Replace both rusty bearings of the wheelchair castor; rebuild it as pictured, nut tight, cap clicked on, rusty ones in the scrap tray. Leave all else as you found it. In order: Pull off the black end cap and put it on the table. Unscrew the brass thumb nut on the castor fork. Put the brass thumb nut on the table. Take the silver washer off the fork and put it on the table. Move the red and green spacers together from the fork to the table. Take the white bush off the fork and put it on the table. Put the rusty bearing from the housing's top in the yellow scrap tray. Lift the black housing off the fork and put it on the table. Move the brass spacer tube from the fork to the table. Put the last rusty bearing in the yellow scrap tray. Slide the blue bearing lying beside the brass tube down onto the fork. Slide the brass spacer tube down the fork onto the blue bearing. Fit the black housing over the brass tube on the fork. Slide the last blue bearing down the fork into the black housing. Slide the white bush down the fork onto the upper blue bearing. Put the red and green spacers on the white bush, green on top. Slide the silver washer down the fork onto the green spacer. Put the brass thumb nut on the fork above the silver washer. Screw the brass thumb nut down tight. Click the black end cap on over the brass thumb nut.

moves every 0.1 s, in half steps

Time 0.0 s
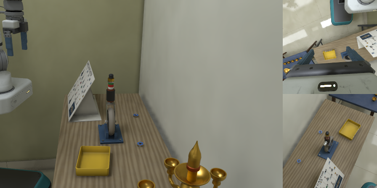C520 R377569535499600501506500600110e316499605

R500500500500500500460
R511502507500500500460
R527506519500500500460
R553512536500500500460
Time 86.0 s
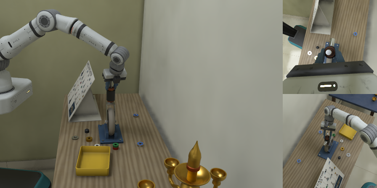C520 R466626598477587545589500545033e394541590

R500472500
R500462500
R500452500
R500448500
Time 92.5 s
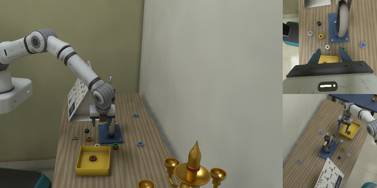C520 R460655552489587548598500521062e395559564

R524422583500484500500
R522422583500484500500
R525424584500484500500
R523426585502484499500
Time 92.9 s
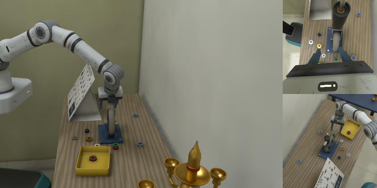C520 R466638571483587547594500534062e395551575

R518432591502482499500
R513444593500482500500
R503478587500488500500
R491508576
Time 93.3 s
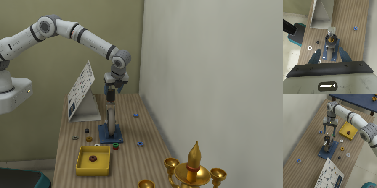C520 R469627587478587544590500544062e396546586

R484526555
R486526536500500500460
R491518518501500502460
R496508508501500502460
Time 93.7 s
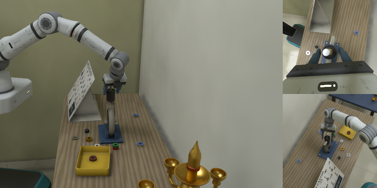C520 R466632598477587545589500545058e395544590

R498502501502500499460
R498500501501500497460
R500500500500500500490
R502500499500500500490
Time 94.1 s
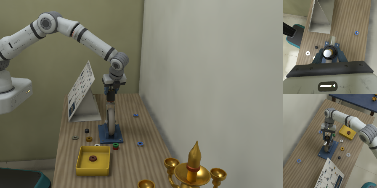C520 R465632598478586545589500545044e395544590

R500500500500500500490
hold
hold
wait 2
R500482500
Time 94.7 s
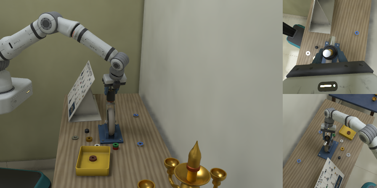C520 R465632598477586545589500545044e395544590

R500460500
R500430500
R498410501
R500400500
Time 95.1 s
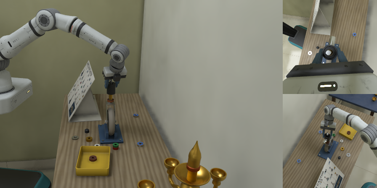C520 R466621598478587545589500545044e392539590

R500396500
R498394501
R497398499
R494418494
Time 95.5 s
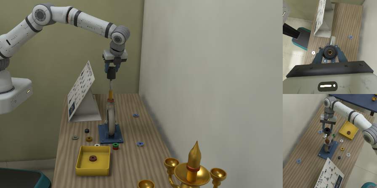C520 R466600598478587545589500545044e388534591

R487448485
R474492471
R464534459
R458568448
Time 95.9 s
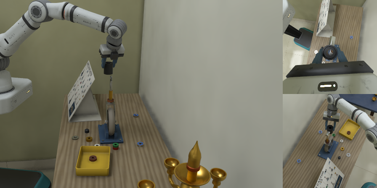C520 R461596593478586545589500545044e385531589

R457586444
R455594445
R456596447
R456598449
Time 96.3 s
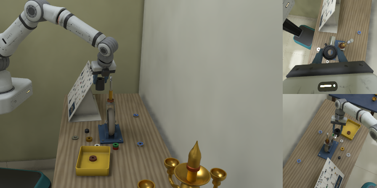C520 R452615582478586545589500545044e383531583

R459600450
R459600450
R459600450
R460600452
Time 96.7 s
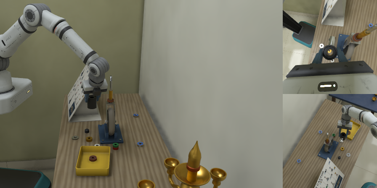C520 R444636572477586545589500545044e384535576

R460600452
R460600452
R462602453
R466604458
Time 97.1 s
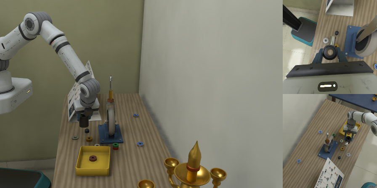C520 R436657562478586545589500545044e387544568

R472606465
R482596476
R489580487
R496554495
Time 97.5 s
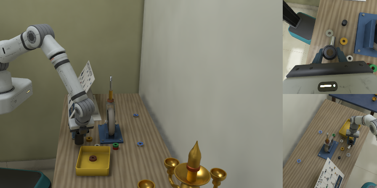C520 R432677557477586545589500545044e391556561

R497532499
R500514500
R501506502500500500518
hold
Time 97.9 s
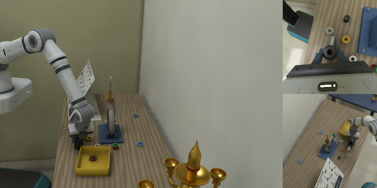C520 R431682557477586545589500545044e393559560

hold
R500500500
hold
hold
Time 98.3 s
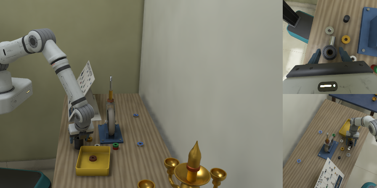C520 R431682557477586545589500545062e393559560

hold
hold
R500476500
R501450502
R506418505
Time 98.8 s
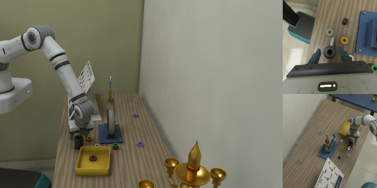C520 R431675557478586545589500545062e391556561

R512402511500500500473
R528394523
R543398535
R559408546
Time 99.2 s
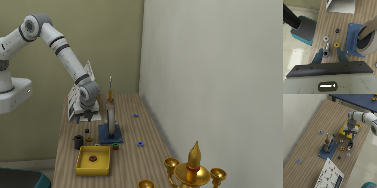C520 R438654562478587545589500545042e388544568

R568418554
R571424559
R574428560
R576430562
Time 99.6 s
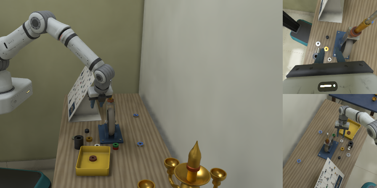C520 R453639574477587545589500545035e390542576

R576432562
R572438567
R563450572
R538482574
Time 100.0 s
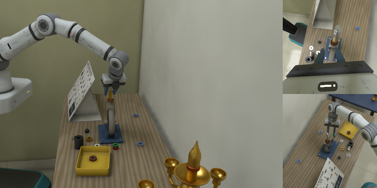C520 R467628588477587545589500545035e395545584

R513510567
R494526552
R488526535500500500465
R491518518
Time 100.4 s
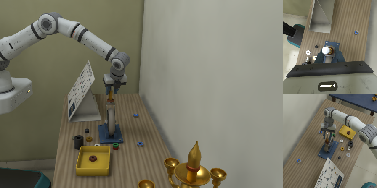C520 R466632598477587545589501545035e396544589

R496508508
R498502501
hold
hold
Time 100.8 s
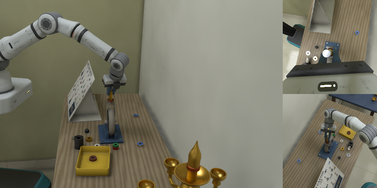C520 R465633598477587545589501545017e396544590

hold
hold
R500482500
R500462500
R500434500
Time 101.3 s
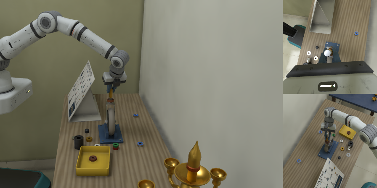C520 R465628598477587545589501545017e395543590

R500416500
R500402500
R500396500
R500396500
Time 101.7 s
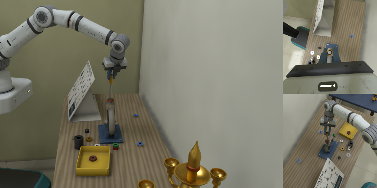C520 R466609598477587544589501545017e391537591

R500402500
R503424491502502499500
R507452477502504499500
R516492459500514500500
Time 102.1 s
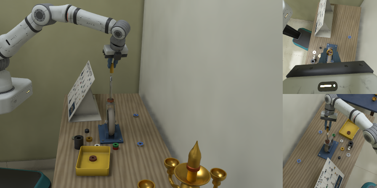C520 R467595595479586545590500543017e389535590

R525524446500524500500
R529554432500530500500
R530574423500528500500
R529584426500528500500
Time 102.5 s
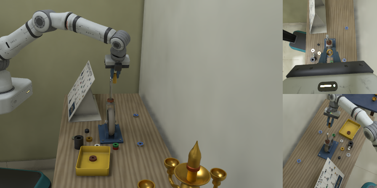C520 R473607581487586549597500525017e392541582

R527582435500530500500
R525578442499534498500
R525580446499538498500
R525586446500540500500
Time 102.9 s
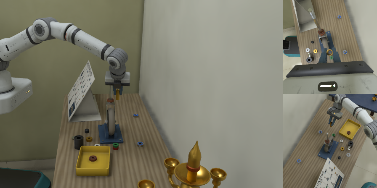C520 R478624570500586551600500500017e394549575

R526592443500540500500
R525598440500540500500
R525602440499538498500
R525602440499536498500
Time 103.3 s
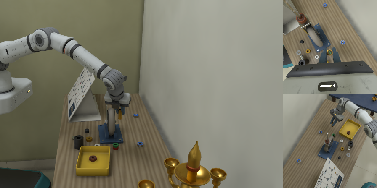C520 R482641559512586549597501476017e396559568

R525600442499538498500
R522590449500540500500
R520580456500538500500
R518584463498528501500
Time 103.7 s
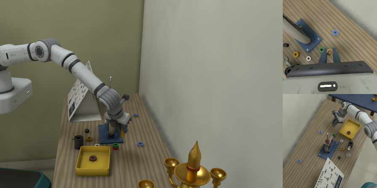C520 R488662548525586544586501449017e398570562

R514592464497516499500
R509592474
R504578486
R503554497500500500500
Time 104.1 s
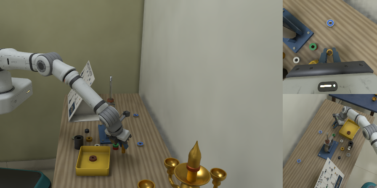C520 R489680543528586542584500445017e400585559

R502532499
R500514500
R498506501500500500518
hold
